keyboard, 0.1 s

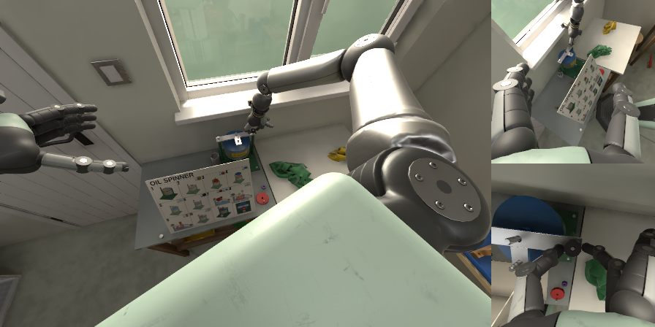R 44 624 621, -9 96 26, 89 -3 46, 27, tips 0 -23 145, 23 100 132, 0 21 146, -23 99 132. L -291 251 220, 53 58 61, 65 18 -74, 126, tips 0 76 145, 23 -74 147, 0 -74 147, -23 -74 147. Base. Camera 837, 0 84 55, 100 0 0

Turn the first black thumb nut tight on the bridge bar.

R> e7 x7 middle 0 -3 -1
